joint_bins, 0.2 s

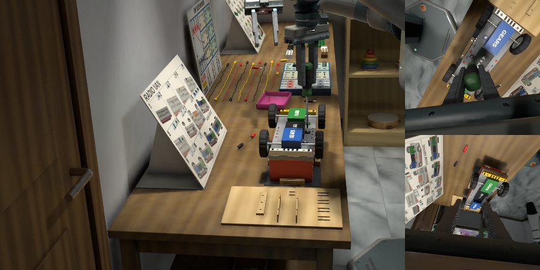R joints 96 59 -74 108 125 -76 -37, 544 -192 316, 0 66 -75, -100 0 0, 52. L joints 128 26 -109 122 119 -73 26, 451 77 255, -1 0 -100, 86 51 0, 29. Torso joints 608. Base. Camera 718 1789 760, 3 -93 -36, -100 -1 -6

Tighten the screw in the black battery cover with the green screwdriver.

128 128 128 128 128 128 128 103 139 125 115 129 135 140 200 37 127 128 128 128
